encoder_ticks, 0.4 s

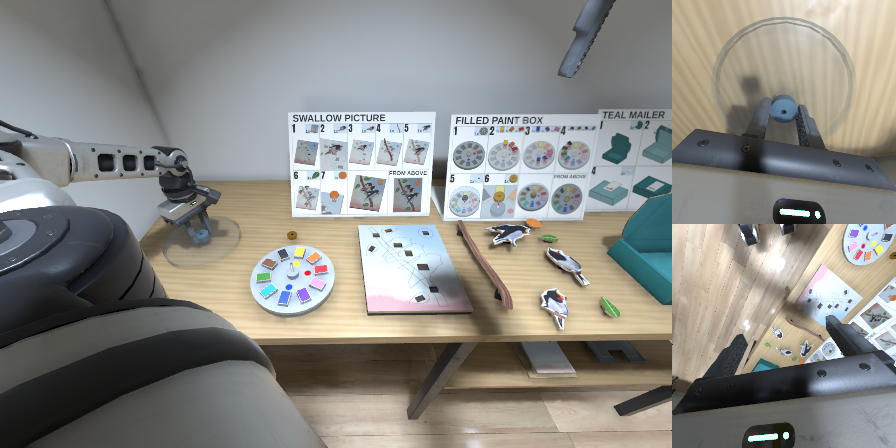R joints 147 -4 -121 60 -26 98 -129, 403 30 475, 0 0 -100, 0 100 0, 110. L joints 86 102 -115 74 -80 63 -103, 214 665 39, 0 0 -100, -95 -30 0, 35. Torso joints 429. Base. Head 44 41. Camera 101 59 510, 54 52 -66, 70 -72 0
3722,2006,673,2731,1750,3162,585,110,3024,3213,742,2892,1132,2760,875,35,429,0,0,2048,2549,2515

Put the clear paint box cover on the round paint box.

3722,2007,672,2733,1749,3160,585,110,3051,3282,871,3044,1039,2899,985,0,430,0,0,2048,2548,2514
